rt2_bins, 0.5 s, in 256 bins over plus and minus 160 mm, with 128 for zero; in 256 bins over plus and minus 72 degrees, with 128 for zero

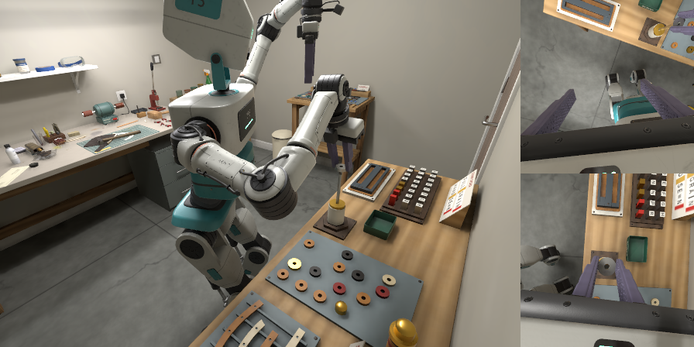R 456 -94 227, 19 32 -93, 86 -51 0, 33. L 337 160 439, 0 0 -100, 0 -100 0, 128. Base. Camera 389 -832 604, -22 85 -49, 97 22 -5

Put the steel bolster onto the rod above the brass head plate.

0 128 128 122 128 128 128 209 128 128 128 128 128 128 0 128 128 128
